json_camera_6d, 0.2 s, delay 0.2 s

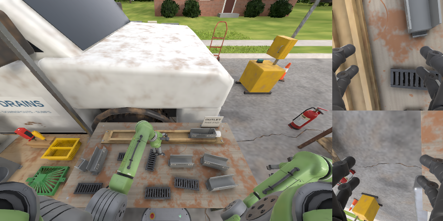R 598 318 556, 42 53 74, -90 11 43, 95, tips 19 -55 147, 18 56 147, -18 56 147, -18 -55 147. L -22 234 739, 35 56 75, -18 83 -53, 95, tips 18 56 146, 18 -56 147, -18 -56 147, -18 56 147. Base. Head 0 45. Camera 1652, 0 -71 -71
{"right": {"position": [0.598, 0.318, 0.556], "rotation": [-0.143, 0.840, -0.523, -0.897, 0.114, 0.428], "gripper": 0.095, "thumb": [0.019, -0.055, 0.147], "index": [0.018, 0.056, 0.147], "middle": [-0.018, 0.056, 0.147], "ring": [-0.018, -0.055, 0.147]}, "left": {"position": [-0.022, 0.234, 0.739], "rotation": [0.918, -0.050, -0.394, -0.184, 0.827, -0.532], "gripper": 0.095, "thumb": [0.018, 0.056, 0.146], "index": [0.018, -0.056, 0.147], "middle": [-0.018, -0.056, 0.147], "ring": [-0.018, 0.056, 0.147]}, "base": [0.000, 0.000, 0.000], "head": [-0.001, 0.786]}

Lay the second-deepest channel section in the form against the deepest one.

{"right": {"position": [0.640, 0.342, 0.521], "rotation": [0.020, 0.816, -0.578, -0.905, 0.261, 0.336], "gripper": 0.096, "thumb": [0.019, -0.056, 0.147], "index": [0.018, 0.056, 0.147], "middle": [-0.018, 0.056, 0.147], "ring": [-0.018, -0.056, 0.147]}, "left": {"position": [0.061, 0.282, 0.703], "rotation": [0.905, -0.269, -0.330, -0.031, 0.733, -0.680], "gripper": 0.095, "thumb": [0.018, 0.056, 0.146], "index": [0.018, -0.056, 0.147], "middle": [-0.018, -0.056, 0.147], "ring": [-0.018, 0.056, 0.147]}, "base": [0.000, 0.000, 0.000], "head": [0.001, 0.785]}
